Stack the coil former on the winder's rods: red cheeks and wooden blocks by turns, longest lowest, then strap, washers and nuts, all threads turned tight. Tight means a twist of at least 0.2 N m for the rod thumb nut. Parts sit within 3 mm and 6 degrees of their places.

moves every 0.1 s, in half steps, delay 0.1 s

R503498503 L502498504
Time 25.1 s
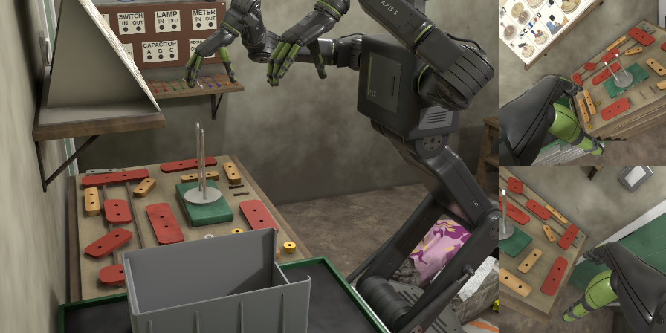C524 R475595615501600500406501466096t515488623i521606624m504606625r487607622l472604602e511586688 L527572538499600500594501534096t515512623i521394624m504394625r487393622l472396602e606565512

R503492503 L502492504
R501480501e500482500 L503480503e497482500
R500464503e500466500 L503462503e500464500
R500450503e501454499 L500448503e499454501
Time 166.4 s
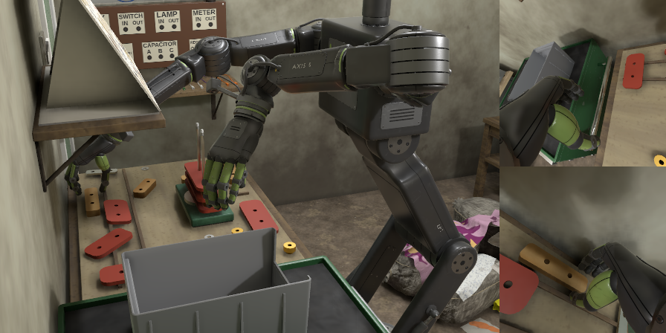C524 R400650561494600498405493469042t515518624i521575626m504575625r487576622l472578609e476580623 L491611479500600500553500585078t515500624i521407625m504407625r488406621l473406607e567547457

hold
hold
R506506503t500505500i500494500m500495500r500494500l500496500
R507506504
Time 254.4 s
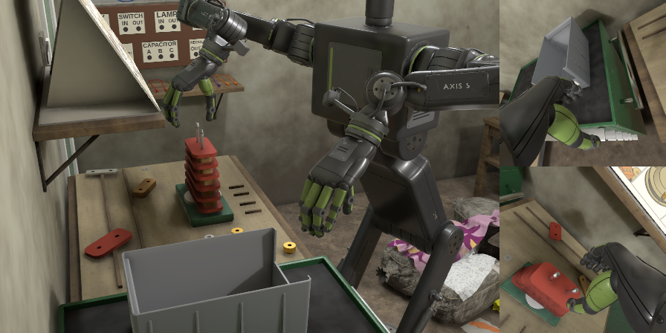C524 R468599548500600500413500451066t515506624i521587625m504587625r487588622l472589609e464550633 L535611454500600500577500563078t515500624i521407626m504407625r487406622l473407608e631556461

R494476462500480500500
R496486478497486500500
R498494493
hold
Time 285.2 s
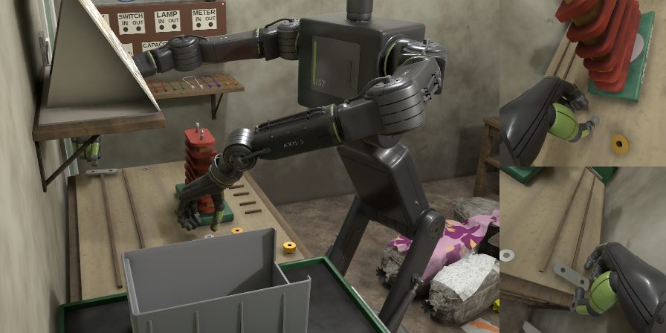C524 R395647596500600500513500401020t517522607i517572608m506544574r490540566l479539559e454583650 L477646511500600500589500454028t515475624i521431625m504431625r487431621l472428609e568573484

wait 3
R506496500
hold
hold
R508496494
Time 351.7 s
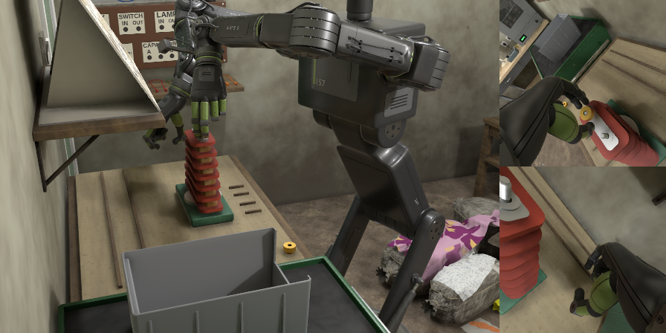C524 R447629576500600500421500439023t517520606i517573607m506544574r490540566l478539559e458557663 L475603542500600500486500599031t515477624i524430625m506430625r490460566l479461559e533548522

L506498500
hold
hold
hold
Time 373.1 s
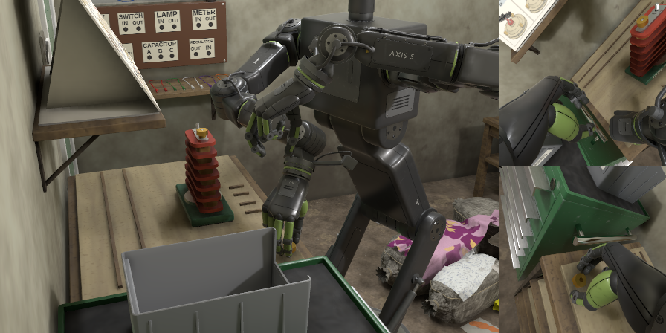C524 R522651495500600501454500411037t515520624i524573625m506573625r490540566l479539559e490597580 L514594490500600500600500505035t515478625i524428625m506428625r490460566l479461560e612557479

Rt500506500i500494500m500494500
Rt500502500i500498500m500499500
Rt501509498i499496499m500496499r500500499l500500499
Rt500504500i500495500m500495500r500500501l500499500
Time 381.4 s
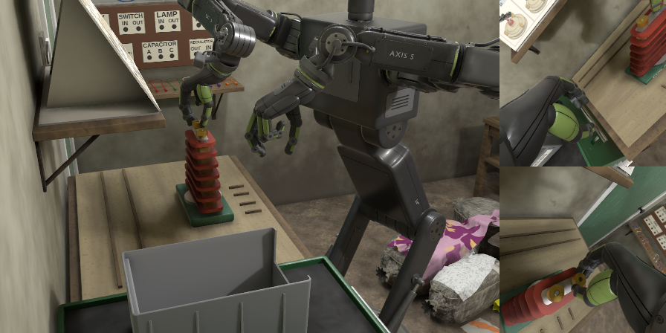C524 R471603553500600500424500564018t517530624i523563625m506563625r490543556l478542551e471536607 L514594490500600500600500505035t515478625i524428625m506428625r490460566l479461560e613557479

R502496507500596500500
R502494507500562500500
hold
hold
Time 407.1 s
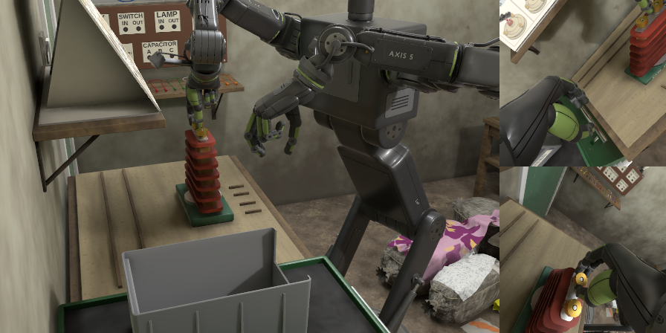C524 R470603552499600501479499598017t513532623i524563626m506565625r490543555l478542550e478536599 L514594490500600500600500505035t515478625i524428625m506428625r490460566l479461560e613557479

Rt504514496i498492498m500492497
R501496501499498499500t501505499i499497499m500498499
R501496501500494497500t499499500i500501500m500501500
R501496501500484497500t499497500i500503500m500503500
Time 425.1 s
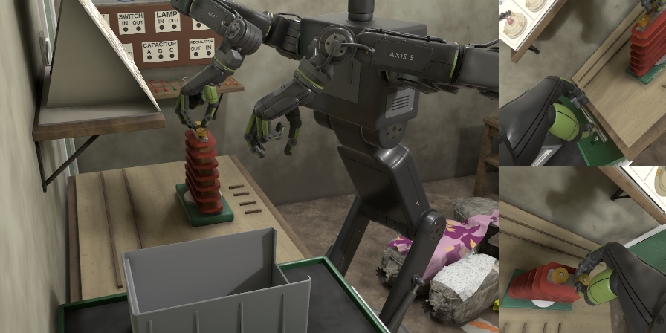C524 R472604551500600499400500507011t515537622i523557623m506569625r490543556l478542551e465540618 L514594489500600500600500505035t515478625i524428625m506428625r490460566l479461560e613557479

R507498517503580500500t502526488m501474488e535488443
R507498517503580500500i498493498e535492446
R506500514503578500500t501524490i498496498m500479491e533496452
R506500514503578500500t502519493i498502501m493482494e533496454
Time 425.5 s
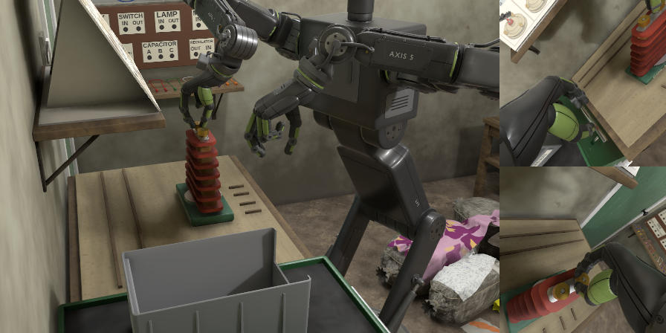C524 R471604551499600499420500560011t514536623i524554623m512568625r490543556l478542551e473534607 L514594490500600500600500505035t515478625i524428625m506428625r490460566l479461560e613557479

R506500511501578499500t499511496i501510503m494487495e525504460
R506500511500578497500t500507498i502513505m497487496e518510465
R508502510500562497500t501504499m498488496e518504474
R510500507501532499500t501504499i500503501e515500481
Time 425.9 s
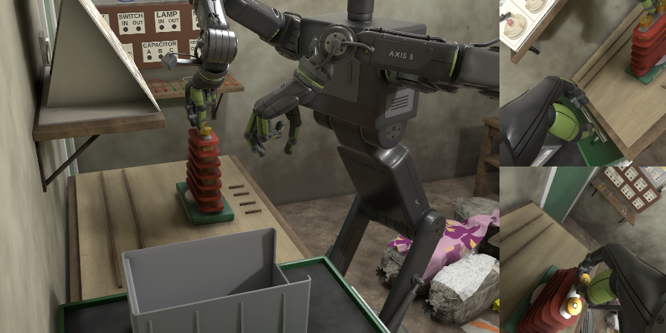C524 R471603552499600500465500594014t514535623i523559624m508569626r490543556l478542551e478534600 L514594490500600500600500505035t515478625i524428625m506428625r490460566l479461560e613557479

Rt497506498i499495498e507502490
Rt495507498i498493498m500492497
Rt495511496i498491497m500492496
Rt498506498i499496499m500496498
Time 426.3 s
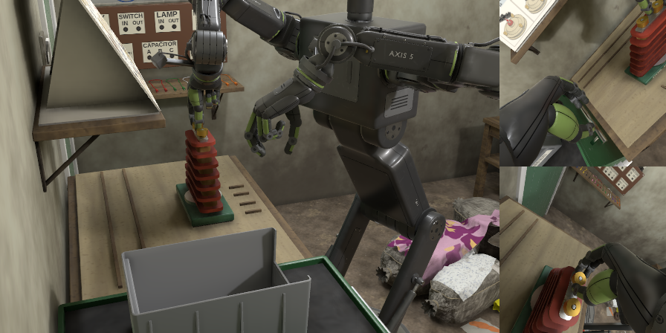C524 R471604552499600500479499598018t517532624i524565626m506564625r490543556l478542551e480533598 L514594490500600500600500505035t515478625i524428625m506428625r490460566l479461560e613557479

R507498501500498497500t501500500i500501500m499500500
Rt501498500i500503500m500502500
Rt500496500i500504500m500504500
Rt499493500i499504499m500506500r500499502l500499501
Rt498494500m500504500r500500504l501497503
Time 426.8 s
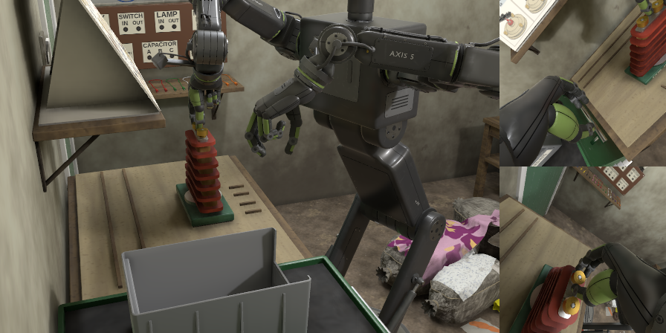C524 R472604552500600500479500598023t518530624i525569626m506566625r490543556l478542551e480533598 L514594490500600500600500505035t515478625i524428625m506428625r490460566l479461560e613557479

Rr500499504l501498506
Rt497496501i499499500r500498506l500500504
R502500504500480500500t497496501r500498505l500500503
R502500504500442500500t497495501i500498500m501500501r500500503l500500502
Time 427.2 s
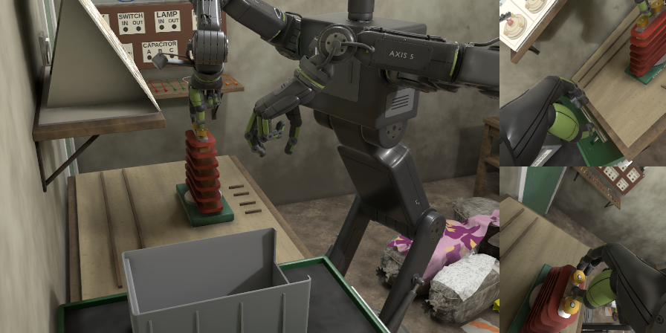C524 R472604552500600500477500597029t516526624i523571625m506570625r490541562l478540556e480533598 L514594490500600500600500505035t515478625i524428625m506428625r490460566l479461560e613557479

R503500506500416500500r500500502
R503500506500406500500r500500502l501500502e496472534
R500498506500406500500t500499500
R499498504501406499500t501501500
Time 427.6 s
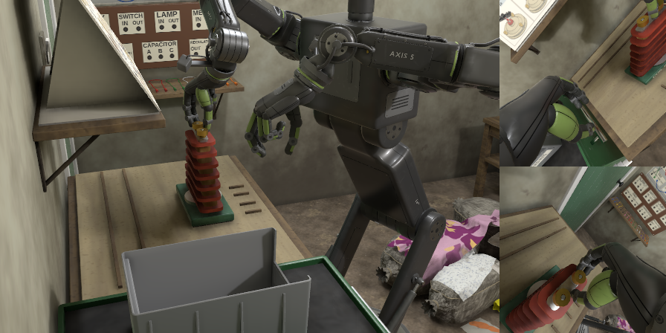C524 R472604553500600500425500567033t514522625i524570625m507570626r490541565l478540558e478527606 L514594490500600500600500505035t515478625i524428625m506428625r490460566l479461560e613557479

R499498504501406499500t501502500l500499501e468500560
R500498506500408500500i500499500
R500498506500428500500
R502496504500464500500
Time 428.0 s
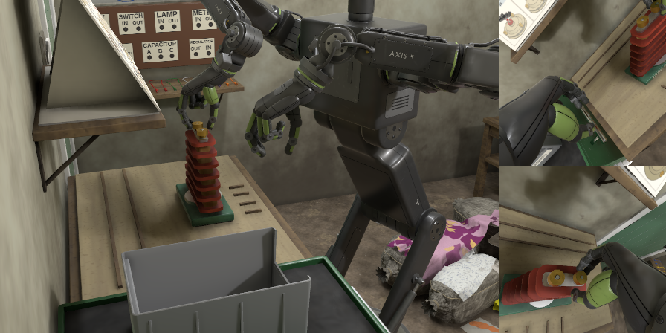C524 R472604553500600500400500504032t515524625i524570625m507570626r490541566l478539559e472527619 L514594490500600500600500505035t515478625i524428625m506428625r490460566l479461560e613557479

hold
hold
hold
R500500503t500506500i500495500m500494500
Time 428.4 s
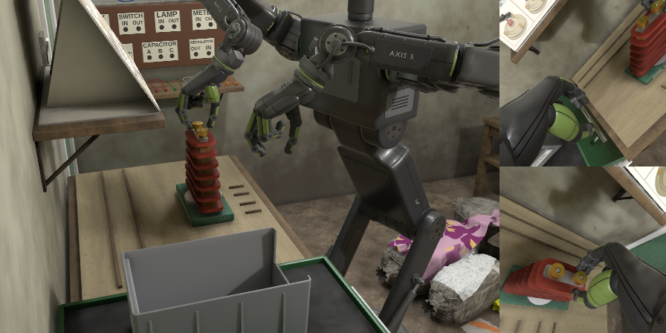C524 R472604553500600500400500495031t515524625i524570625m507570626r490541566l478539559e471527620 L514594490500600500600500505035t515478625i524428625m506428625r490460566l479461560e613557479

hold
Rt500506500i500498500m500499500
Rt501504498i499497499m500497498
Rt502518493i499490497m499490495r500500498l501501498
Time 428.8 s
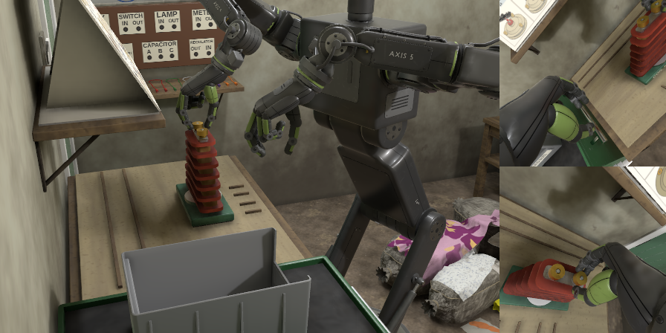C524 R472604553500600500400500496022t515531624i524567625m507568626r490541566l478539559e471527620 L514594490500600500600500505035t515478625i524428625m506428625r490460566l479461560e613557479

Rt504532485i498482494m499482492r500500497
Rt506541477i497476491m499476489l501501497
Rt505537480i496478492m499478490r500500497
R501496501500512500500t505538479i496478491m498477489r500500497l500500498
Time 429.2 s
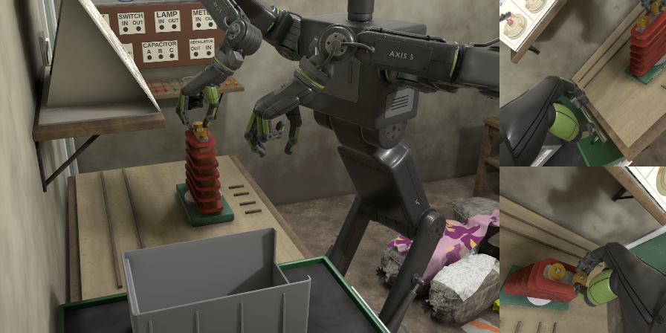C524 R472604553500600500400500496016t515534623i525565625m508566625r490541563l479540556e471527620 L514594490500600500600500505035t515478625i524428625m506428625r490460566l479461560e613557479

R501496501500532500500t506539478i495477491m497476489l500500498
R500496500499546501500t506537480i496478492m498478490r500500497l500500498
R500494500499552501500t507534482i496481493m495480491l500501498
R501494501500542500500t508530486i497485495m494482492r500501497l500501498
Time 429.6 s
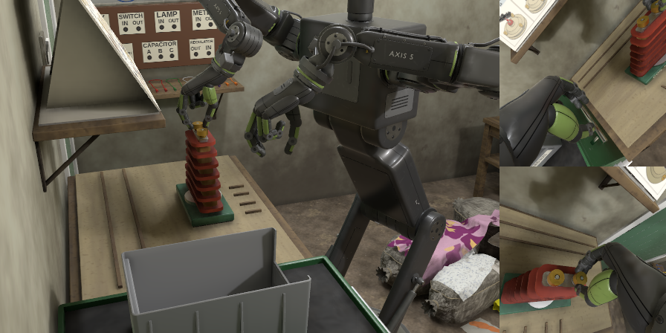C524 R472604553500600500402500520016t511534623i525563625m510567625r490540560l479540554e473528616 L514594490500600500600500505035t515478625i524428625m506428625r490460566l479461560e613557479

Rt511524490i497489496m497484493r500501497l500501498
Rt512520493i497492497m499486495l500501498
Rt513517494i497493497m499487495r500501498l500501498
Rt511516494
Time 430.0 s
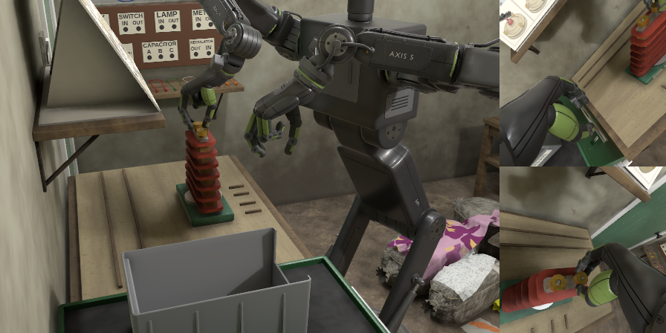C524 R472604552500600501405500533017t513534623i525564625m506567626r490542557l478542551e474528612 L514594490500600500600500505035t515478625i524428625m506428625r490460566l479461560e613557479

R499496504499516501500t509518494i497490497m499486495r500502499
R500496506499542501500t505526489i496486495m499482492
R500496506500562500500t506534482i496482493m499478489
R502496507500568500500t507535482
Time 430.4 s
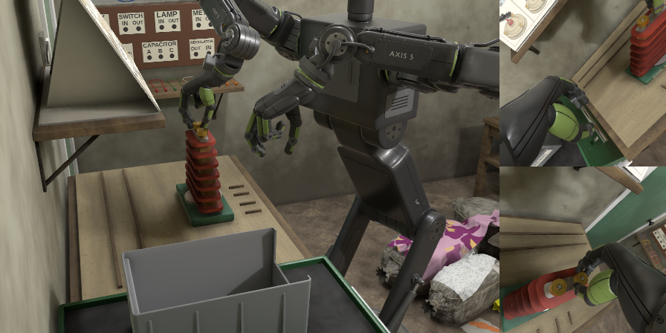C524 R471604552500600500414500550016t516534623i524564625m506567625r490543556l478542551e475529609 L514594490500600500600500505035t515478625i524428625m506428625r490460566l479461560e613557479

R502496507500568500500m500479490
R503496508500566500500t508534483
R503496508500568500500t508532484i497483494e508516470
R503496506500568500500t508530486i497485495m497481492
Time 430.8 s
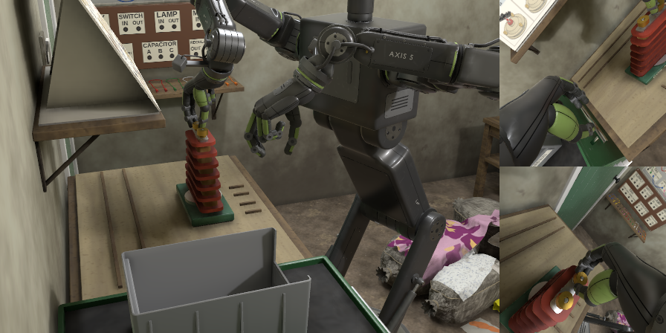C524 R471604552500600500453500588016t514533623i525563625m508566625r490543556l478542551e477534601 L514594490500600500600500505035t515478625i524428625m506428625r490460566l479461560e613557479

R504496504500554500500t509528488i497487496m497483493
R506496505500528500500t509525490i497488496m498484493
Rt509522491i497489496m500485494
Rt509520492i497490496m499486494
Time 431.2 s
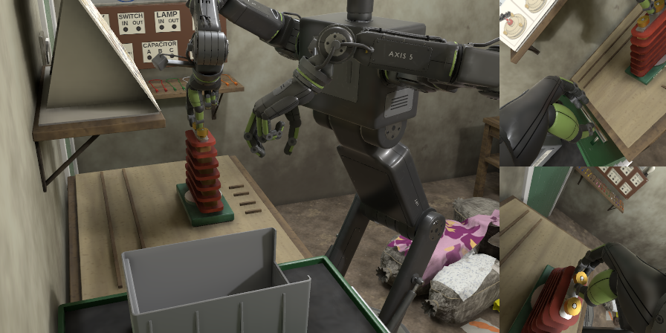C524 R471604552499600500475500597017t514533623i525564625m507566625r490543556l478542551e477535599 L514594490500600500600500505035t515478625i524428625m506428625r490460566l479461560e613557479

Rt508519493i497491497m499487495
Rt504510497i498495499m500493498
Rt498500500i500499500m501500500
Rt496498500i501502500m500502500
R506498505t497496500i500504500m500504500
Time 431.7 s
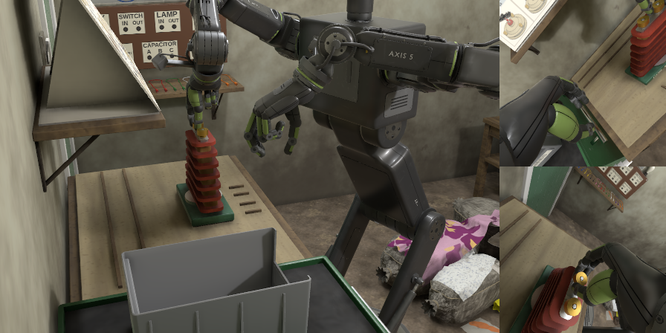C524 R471604552499600500475499597019t517532624i525565625m507568626r490543556l478542551e478535599 L514594490500600500600500505035t515478625i524428625m506428625r490460566l479461560e613557479

Rt498493500i499505500m500505500r500499502l500499501
Rt499493500i499505500m500503500r500496504l501497503
Rt500495501i498504500m500499500r500499505l500499504
Ri499500500r500499503l500499503
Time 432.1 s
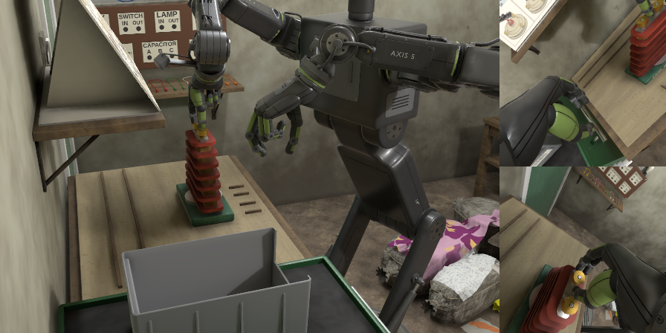C524 R472604552500600501475499597030t514526624i525571625m507572626r490541558l478540553e478536599 L514594490500600500600500505035t515478625i524428625m506428625r490460566l479461560e613557479

R497498503500480500500t501497501r499501505l501499506
R497498503500444500500i500498500
R500498503500418500500t501497500e498476526
R500498503500408500500r500500502
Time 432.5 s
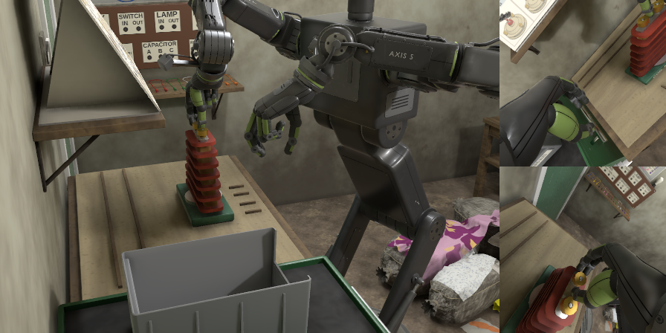C524 R471604552500600500450500587030t515524624i524570625m507570626r490541564l479539559e477533602 L514594490500600500600500505035t515478625i524428625m506428625r490460566l479461560e613557479

R499498504500408500500t500499500
R499498507501410499500t500501500r500499501e483482552
R497498506501410499500
R499498504500410500500r500499501
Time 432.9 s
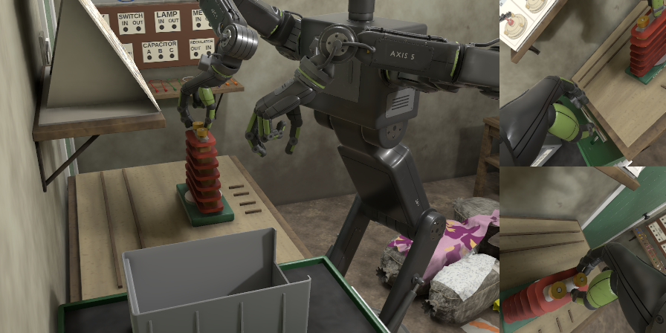C524 R471604553500600500410500544032t515523624i524570625m507570626r490541565l479539559e475529610 L514594490500600500600500505035t515478625i524428625m506428625r490460566l479461560e613557479

R502498504500430500500
R502498504500466500500
R500498503500492500500
hold
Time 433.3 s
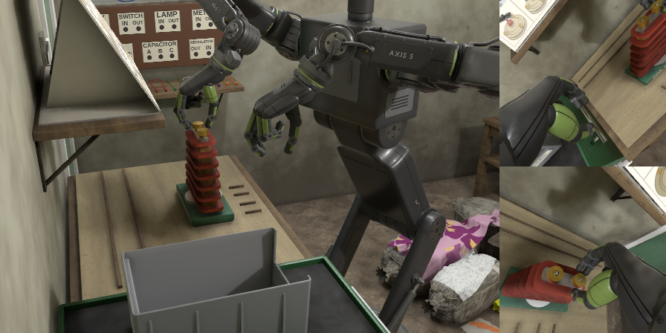C524 R471604553500600500400500496031t515524624i524570625m507570626r490540566l479539559e470529621 L514594490500600500600500505035t515478625i524428625m506428625r490460566l479461560e613557479

hold
Rt500505500i500496500m499494500
hold
Rt500505500i500496500m500494500
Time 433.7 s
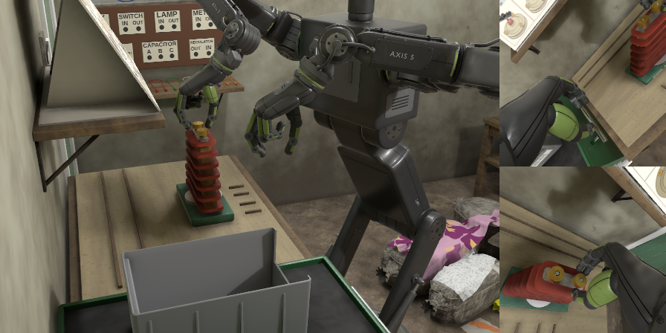C524 R471604553500600500400500496027t515526624i524568625m506567626r490540566l479539559e470529621 L514594490500600500600500505035t515478625i524428625m506428625r490460566l479461560e613557479

Rt499504500i500495500
Rt500508498i499497499m500496498
Rt502525491i498489496m499488494r500500497l500501498
Rt504537483i497484494m499481491l501500497
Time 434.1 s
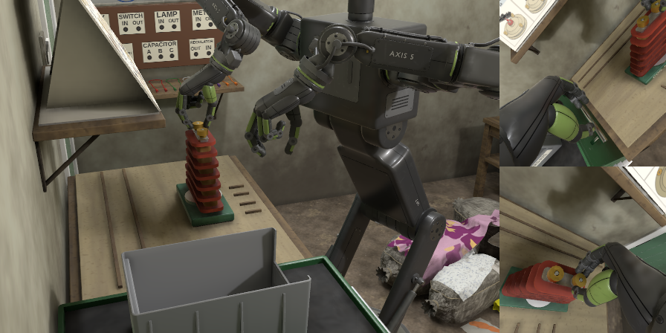C524 R471604553500600500400500496019t515529624i523564625m506563625r490540566l479539559e470529621 L514594490500600500600500505035t515478625i524428625m506428625r490460566l479461560e613557479

Rt503531486i498487495m499484492r500500497l501500497
R500496503500512500500t503532486i498486495m499483492r500500497l501500497e508494488
R500494503499532501500t503534485i498484495m499482492r500500497
R503494503499546501500t504535483i498483494m500481491r500500497l500500498
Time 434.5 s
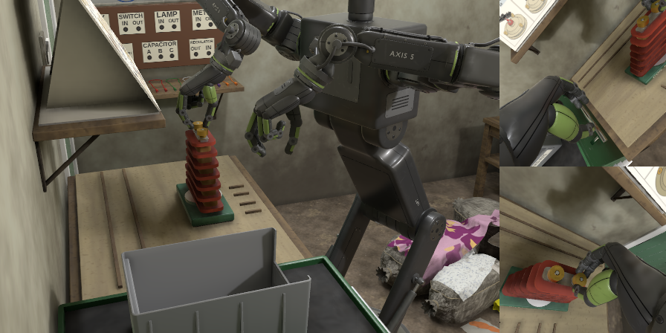C524 R471604553500600500400500502017t515531624i523563624m505563625r490540562l479539555e472528618 L514594490500600500600500505035t515478625i524428625m506428625r490460566l479461560e613557479

R504494504500552500500t505532486i498486495m500483492r500501497l500500498
R504494504500540500500t507526490i498490497m499486494l500501498
R506494505500520500500t508520494i498493498m499487495r500501497l500501498
Rt510515496i499496499m500489496
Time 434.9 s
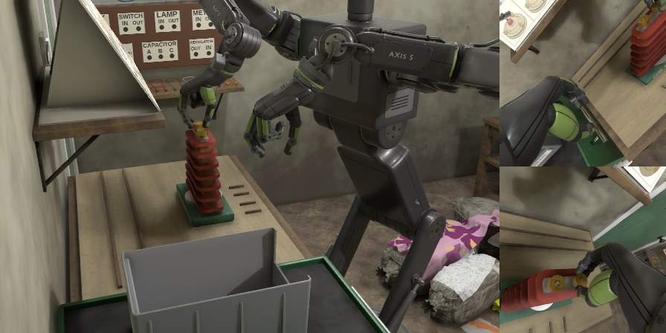C524 R471604552499600500405499532016t509532623i524562625m506565626r490541559l479540553e474529612 L514594490500600500600500505035t515478625i524428625m506428625r490460566l479461560e613557479

R505494507t511511497i499497499m500490496r500501498l500501499
Rt510508498i499498499m499492497l500501499
R503496506499516499500t508505499i499499499m499493497r500501499
R503496506499542499500t508509498i499496499m499489496r500502499e511504473
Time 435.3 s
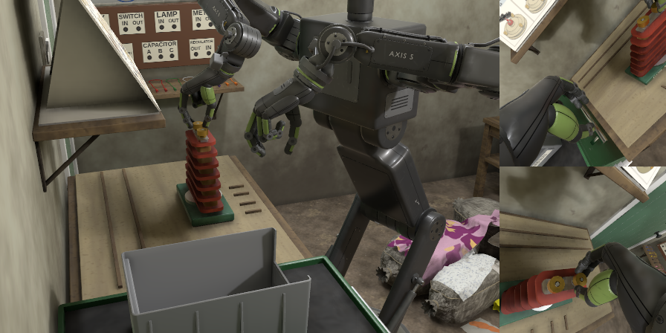C524 R471604553499600500406499533019t513531624i524563625m507566626r490541557l478541552e474529612 L514594490500600500600500505035t515478625i524428625m506428625r490460566l479461560e613557479

R504498504500558500500t503515495i498492497m499486494r500501500
R504498501500564500500t503525490i498487495m499484492
R501498501500566500500t504528489i497485495m499483492
R503498503500566500500t507528488
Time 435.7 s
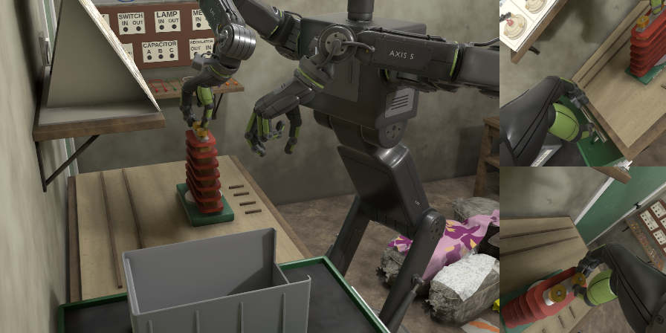C524 R471604553500600500429500570017t513532624i524563624m506564626r490543556l478541551e477532604 L514594490500600500600500505035t515478625i524428625m506428625r490460566l479461560e613557479

R504498504499566499500t510529488m499480491r499501499l500501500e509516473
R506498505499566499500t513527489i497488496m499481491
R503498503499552501500t513523491i497489496m499485493
R501498501500526500500t513519494i498490497m498488495
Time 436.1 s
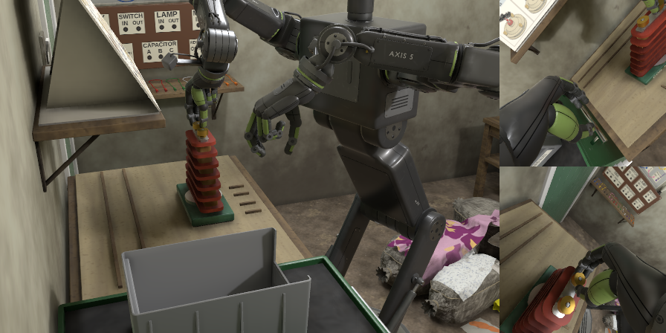C524 R471604553499600500469500595016t511532624i524563625m507563625r490543556l478542551e478535599 L514594490500600500600500505035t515478625i524428625m506428625r490460566l479461560e613557479

Rt512516495i498492498m498489496
R503498503499502499500t511513496i498493498m499490496
Rt509511497m500492497
Rt503506499i499496499m500498499
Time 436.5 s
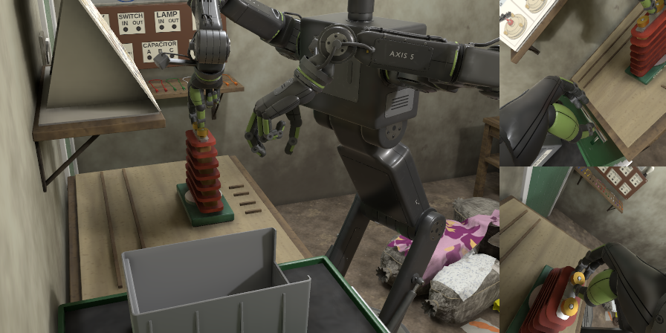C524 R472603553500600500475500597016t515532624i524566626m505560625r490543556l478542551e478535599 L514594490500600500600500505035t515478625i524428625m506428625r490460566l479461560e613557479

Rt498500500i500499500m500502501
Rt498498500i501501500m500504501
Rt499496500i500503500m500505501
Rt501492500i500506499m500509500r500499502l500499501
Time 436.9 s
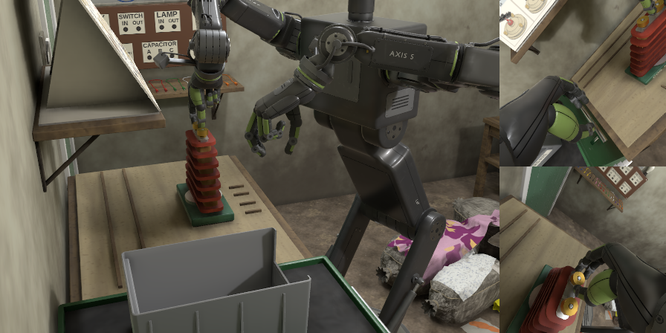C524 R472603553500600500475500597019t513530624i525567626m505562625r490543556l478542551e478535599 L514594490500600500600500505035t515478625i524428625m506428625r490460566l479461560e613557479

Ri499506499m501509499r500498506l501498505
Ri499502499m501505499r500499504l500499503
Rt501498500i499499500m501501500r501497504l501498505
R500492503r500498504l501499504
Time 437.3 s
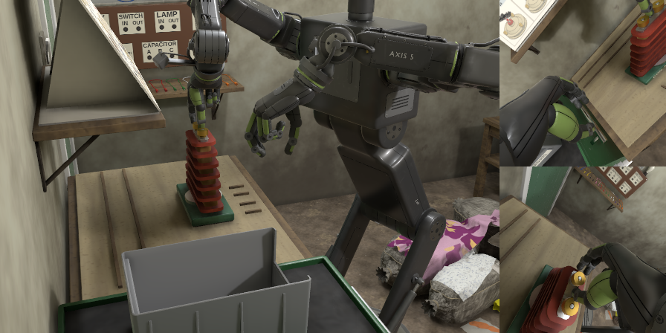C524 R472604553500600500475500597033t514524624i524573625m506572625r490542560l478540555e477535599 L514594490500600500600500505035t515478625i524428625m506428625r490460566l479461560e613557479

R500484503t501498501r500499505e511488497
R500476503e517480496
R502472504l500500501e515480498
R502476504500478500500t500501500e512480505
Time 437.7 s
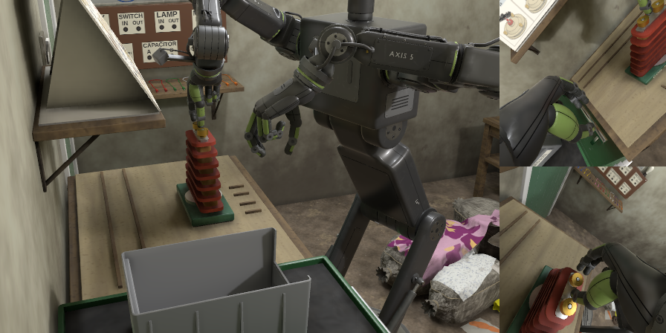C524 R472601552500600500475500597034t515522625i524571625m506571625r490540565l479539559e479532599 L514594490500600500600500505035t515478625i524428625m506428625r490460566l479461560e613557479

R500488503500438500500e507476517
R500496503500408500500e497474533
R500496506501398499500
R502498504501396499500
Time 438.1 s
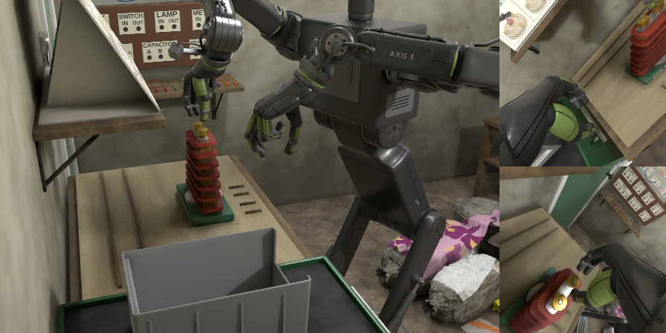C524 R472598552500600500440500580033t515523625i524571625m506571625r490540566l478539559e480527604 L514594490500600500600500505035t515478625i524428625m506428625r490460566l479461560e613557479

R500498503500398500500
R501496496500416500500
R506494484500446500500
R510496474500470500500
